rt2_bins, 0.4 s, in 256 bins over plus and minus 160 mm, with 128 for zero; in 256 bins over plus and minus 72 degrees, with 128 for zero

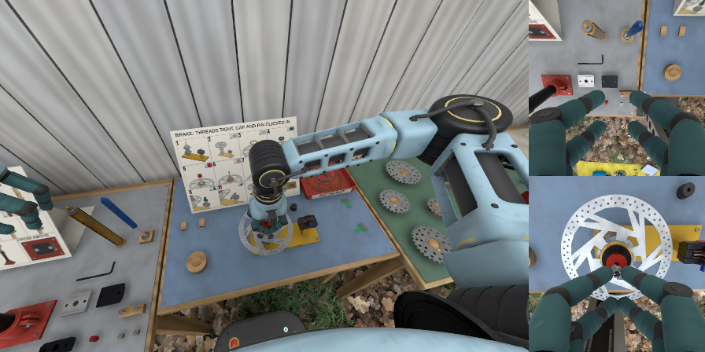R 352 -72 928, 0 0 -100, 0 -100 0, 7, tips 18 -11 131, 19 12 131, -19 8 131, -19 -6 131. L 369 352 1098, 0 0 -100, 0 -100 0, 24, tips 19 20 131, 19 -20 131, -19 -20 131, -19 20 131. Base. Camera 129 -15 1384, 64 -14 -76, -21 -98 0

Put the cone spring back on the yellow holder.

0 128 128 118 128 128 128 255 128 128 128 128 128 128 128 128 128 128 128 128 128 128 128 128 128 128 201 128 128 128 128 128 128 128 128 128 128 128 128 128 128 128
